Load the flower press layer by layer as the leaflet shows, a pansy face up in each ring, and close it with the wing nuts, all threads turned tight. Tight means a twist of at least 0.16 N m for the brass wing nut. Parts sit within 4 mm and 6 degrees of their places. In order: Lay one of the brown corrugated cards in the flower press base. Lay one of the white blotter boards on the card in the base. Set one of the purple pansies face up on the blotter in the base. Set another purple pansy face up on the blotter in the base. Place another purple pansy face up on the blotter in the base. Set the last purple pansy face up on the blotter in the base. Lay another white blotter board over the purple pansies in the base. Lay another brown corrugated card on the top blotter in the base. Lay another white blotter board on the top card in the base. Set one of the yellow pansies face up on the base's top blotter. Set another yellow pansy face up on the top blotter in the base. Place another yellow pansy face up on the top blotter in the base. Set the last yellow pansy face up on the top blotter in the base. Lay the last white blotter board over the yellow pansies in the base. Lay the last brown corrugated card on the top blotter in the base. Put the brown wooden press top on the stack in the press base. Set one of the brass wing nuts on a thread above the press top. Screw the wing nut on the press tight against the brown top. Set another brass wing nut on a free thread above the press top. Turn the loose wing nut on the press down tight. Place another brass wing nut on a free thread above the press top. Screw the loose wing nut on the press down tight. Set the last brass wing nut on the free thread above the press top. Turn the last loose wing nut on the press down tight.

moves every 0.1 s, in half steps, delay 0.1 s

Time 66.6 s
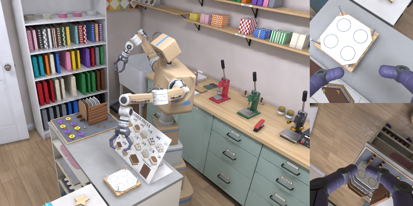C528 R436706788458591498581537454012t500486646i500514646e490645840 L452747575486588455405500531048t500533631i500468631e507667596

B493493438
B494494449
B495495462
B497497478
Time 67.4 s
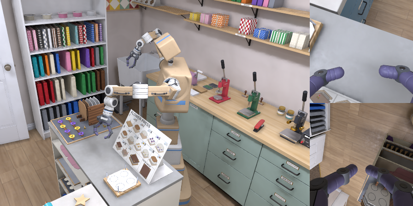C528 R455706812458591507569537438012t500486646i500514646e514645851 L426748600477588459413500550048t500533631i500468631e486667608

B504498445
B505498435
B505498430
B505497428
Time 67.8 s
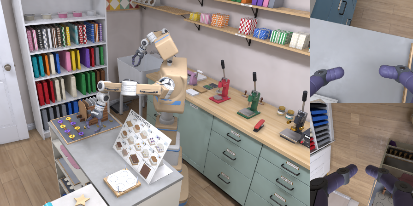C528 R468706825460591513559537428012t500486646i500514646e532645854 L406748620471588463422500563048t500533631i500468631e467667618

B505497432
B504498439
B503498448
B503499462
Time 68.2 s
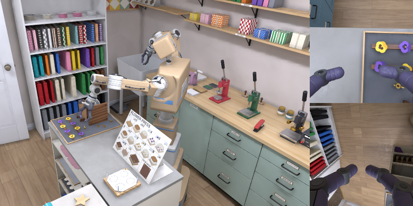C528 R487706839463591521544537418012t500486646i500514646e556645855 L386747650464588469436500577048t500533631i500468631e446667636

B502500479
hold
hold
hold
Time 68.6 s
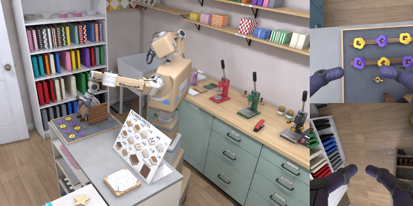C528 R495706843465591524537537415012t500486646i500514646e565645854 L380747663462588472442500581048t500533631i500468631e438667644

hold
hold
L503510500
L503526497
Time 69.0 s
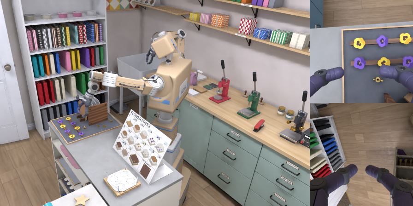C528 R495706843465591524537537415012t500486646i500514646e565644854 L380747662462588472442500581048t500533631i500468631e439667644

L503550494500498500500
L504572493
L504584493
L507580493501498501500
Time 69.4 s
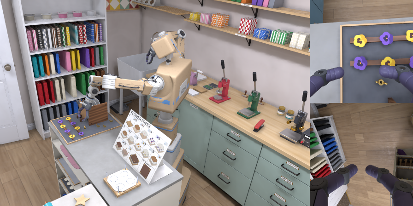C528 R495706843465591524538537415012t500486646i500514646e565644854 L380758661462588472441501581048t500533631i500468631e437673644

L506562494
L504538496
L504516498
hold
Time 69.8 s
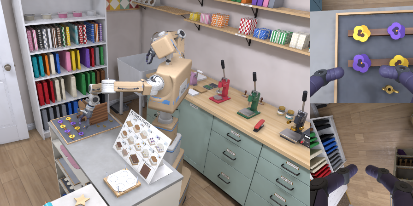C528 R495706843465591524538537415012t500486646i500514646e565645854 L381772660462588472440500580048t500533631i500468631e436681645

hold
hold
L500502497
L498508496
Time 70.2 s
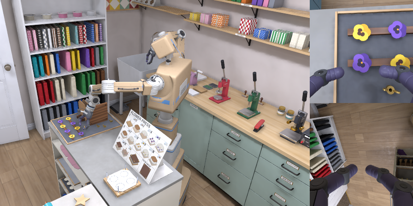C528 R495706843465591524538537415012t500486646i500514646e565645854 L381773660462588472440500580048t500533631i500468631e436681645

L496516496501500499500
L494524494e497526503
L493530493e497534500
L494534492e499534504
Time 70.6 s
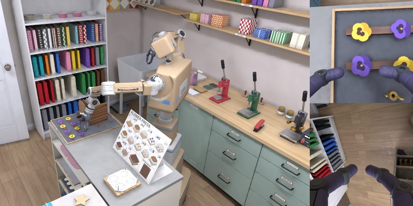C528 R495706843465591524538537415012t500486646i500514646e565645854 L379778659463589472440500580048t500533631i500468631e435686645

L496530493
L496520496
L499510499
hold
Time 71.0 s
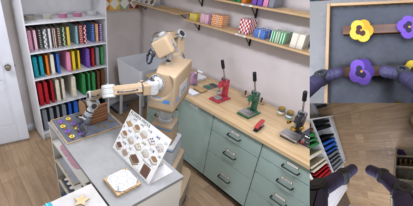C528 R495706843465591524538537415012t500486646i500514646e565644854 L378783658463589472440500580048t500533631i500468631e435689646

L503498500
hold
hold
Lt500495499i500505499
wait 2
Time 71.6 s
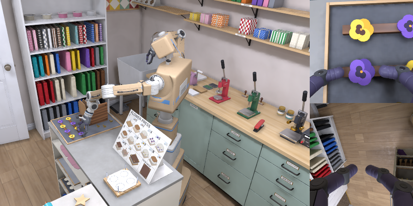C528 R495706843465591524538537415012t500486646i500514646e565644854 L378784658463589472440500580047t500532631i500468631e435690646

Lt500493500i500505500
Li500505500
Li500505500
Lt500503500i500501500
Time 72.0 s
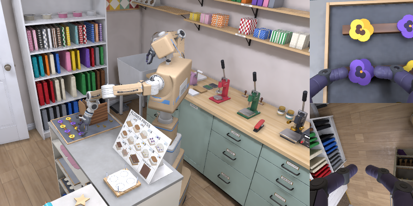C528 R495706843465591524538537415012t500486646i500514646e565644854 L378784658463589472440500580033t500524630i500474631e435690646

Lt500501499i500504499
Lt500498498i500506497
Lt500496498i500507497
Lt500495499
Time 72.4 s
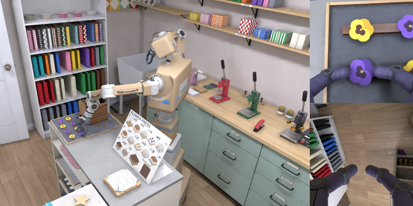C528 R495706843465591524538537415012t500486646i500514646e565644854 L378784658463589472440500580033t500526630i500476630e435690646

hold
L501496499
L501492499
L504484490
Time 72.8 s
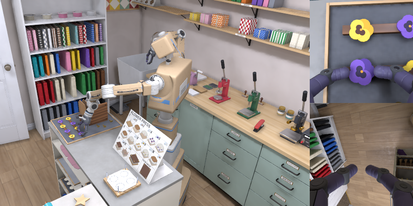C528 R495706843465591524538537415012t500486646i500514646e565644854 L378784658463589472440500580033t500526631i500476630e435690646

L508476474
L513468449500498500500
L518464420500494500500
L523464395500492500500
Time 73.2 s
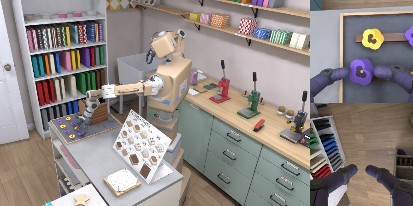C528 R495706843465591524538537415012t500486646i500514646e565644854 L380778648463588472439500579033t500526631i500476630e438686636

L526464375501492499500
L527464368501492499500e560496411
L528466366500492500500e563502419
L530466368497492500500
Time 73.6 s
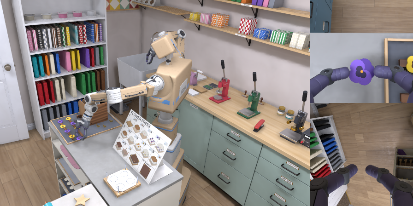C528 R495706843465591524538537415012t500486646i500514646e565645854 L384771624465589471435499576033t500526631i500476630e447684621

L530464368497490500500
L527464376500490500500
L525468391500492500500
L519476413
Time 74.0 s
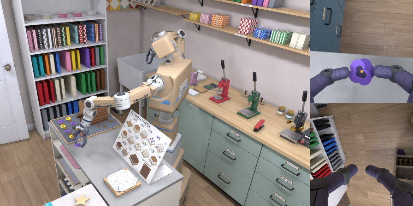C528 R495706843465591524538537415012t500486646i500514646e565645854 L389765597467589469430499572033t500526631i500476630e461685608

L514482445497496500500
L509488470
L504492490
hold
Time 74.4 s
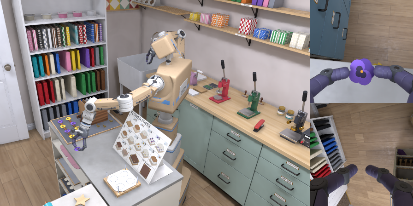C528 R495706843465591524538537415012t500486646i500514646e565645854 L392762586468589467429500570033t500526631i500476630e466686604

L501496501
hold
B499501503
B495503515
B490505532
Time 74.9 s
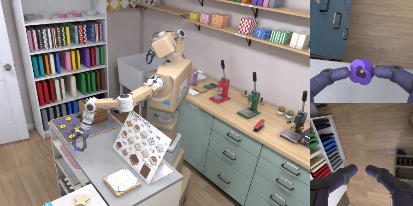C528 R494706842465591523538537415012t500486646i500514646e564645854 L393762585468589467428500570033t500526631i500476630e466686604

Lt500495497i500506498 B486507548
B482509560
B480511567
B480511567
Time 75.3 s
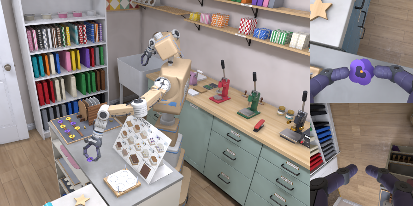C528 R483706829462591518550537422012t500486646i500514646e552645851 L421762559473589462419500558033t500525630i500475631e487686591

B480510564
B483509556
B487507541
B492505527
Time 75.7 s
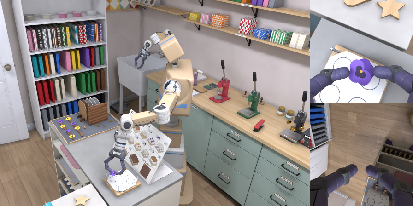C528 R472706811459591511563537432012t500486646i500514646e535645845 L458762534480589459410500543033t500525630i500475631e519686577

hold
hold
hold
hold
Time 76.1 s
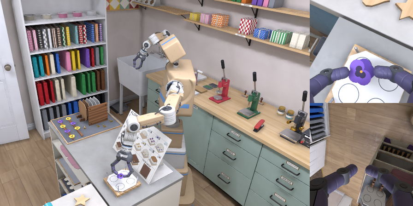C528 R469706808459591510565537434012t500486646i500514646e531645843 L464762531482589458408500540033t500525630i500475631e527686574

hold
hold
hold
hold
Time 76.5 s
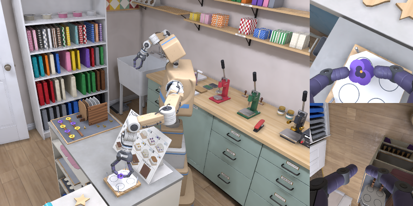C528 R470706807459591510565537434012t500486646i500514646e531645843 L465762531482589458408500540033t500525630i500475631e527686574

hold
hold
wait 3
L501500501
L501508501
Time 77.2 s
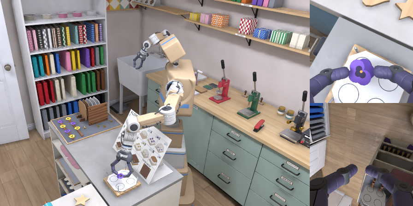C528 R470706808459591510565537434012t500486646i500514646e531645843 L464762531482589458408500540033t500525630i500475631e527686574

L501518501
L503528500
L503536500
L503540500
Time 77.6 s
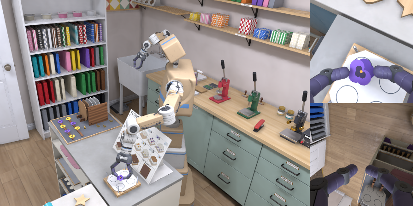C528 R470706808459591510565537434012t500486646i500514646e531645843 L464767530482589458408500540033t500525630i500475631e526687575

L501540501
L500538500500500503500
L501532501
L503524500
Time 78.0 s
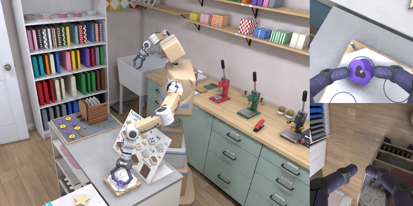C528 R470706808459591510565537434012t500486646i500514646e531645843 L464777530482589458408500540033t500525630i500475631e523689576

L501512501
L503504503
hold
hold
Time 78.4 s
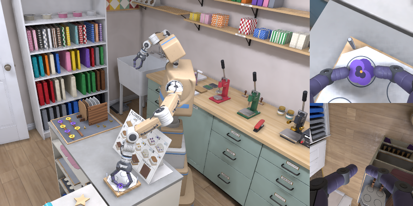C528 R470706808459591510565537434012t500486646i500514646e531645843 L464780530481589458408500540033t500525630i500475631e522690576

L501496501
hold
Lt500497499i500506498
Lt500499500i500502500
Lt500501500i500499500
Lt500503500i500496500
Lt500506500i500494500
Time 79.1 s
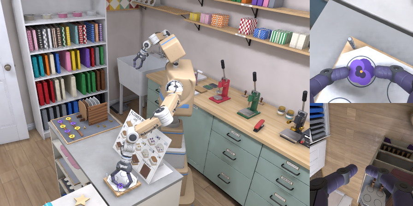C528 R470706808459591510565537434012t500486646i500514646e531645843 L464780530481589458408499540033t500525630i500475631e522690576

Lt500507501i500493501
Li500495500
hold
hold
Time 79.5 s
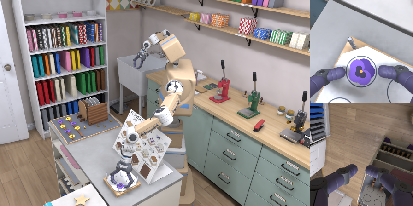C528 R470706808459591510565537434012t500486646i500514646e531645843 L464780530481589458408499540048t500533631i500468631e522690576

R501498501
R500498497 L501492501
R491496480 L499480507500502500500
R479496461 L492464514500506500500
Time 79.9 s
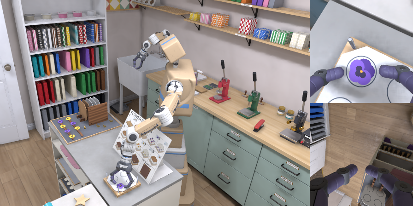C528 R469706807459591510565537434012t500486646i500514646e531644842 L464780530481589458408500540049t500533631i500468631e522690576

R463496434 L478448526501514499500
R451496412e443450418 L464434540501522499500
R443494395499498501500e441446399 L448432561501532499500
R443494395e441460397 L435440576501540499500
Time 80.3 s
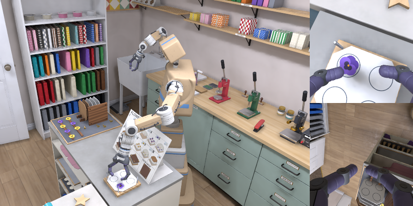C528 R460706791459591510565537434012t500486646i500514646e521636831 L458769537476589461414499551049t500533631i500468631e524688575

R451496409 L425458586501546499500
R462496427 L421478591501550499500
R475496454 L421502591500550500500
R487496476 L424524588500546503500
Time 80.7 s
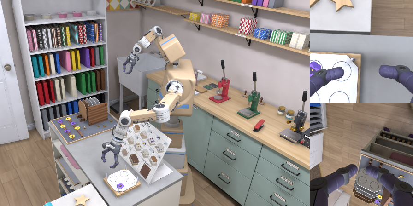C528 R449705772459591510566537434012t500486646i500514646e509631809 L439763557464589473440500580049t500533631i500468631e516684578

L438536576499540504500
L449540562499534504500
R504498501 L467532543500524503500
L481520526500514503500
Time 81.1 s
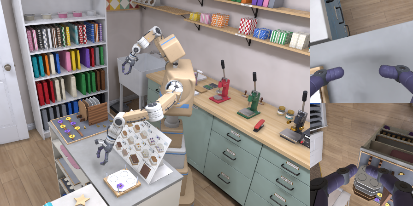C528 R448705771458590509566537434012t500486646i500514646e508631809 L428770570458589481460500591049t500533631i500468631e509686581

L493508513
hold
hold
hold
hold
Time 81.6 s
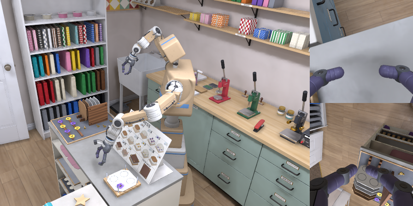C528 R449705771458590509566537434012t500486646i500514646e508631809 L426772572456588483463500593049t500533631i500468631e507687582

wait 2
R502496504 L503496500
hold
R503498503
L503496503
hold
B502500493
